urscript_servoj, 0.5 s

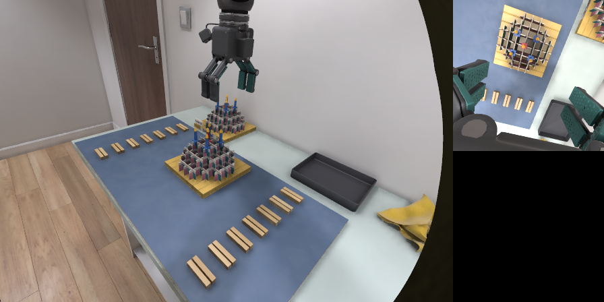R joints 146 22 30 94 -36 -67 -26, 763 -170 1055, 0 0 -100, 85 -52 0, 112. Torso joints 505. Camera 232 -288 1229, 83 18 -53, 25 -97 6
servoj([2.5523, 0.3777, 0.5295, 1.6485, -0.6291, -1.1780, -0.4529])
rq_move(0)
set_torso([0.505])

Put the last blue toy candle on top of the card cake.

servoj([2.5545, 0.3797, 0.5258, 1.6504, -0.6289, -1.1832, -0.4553])
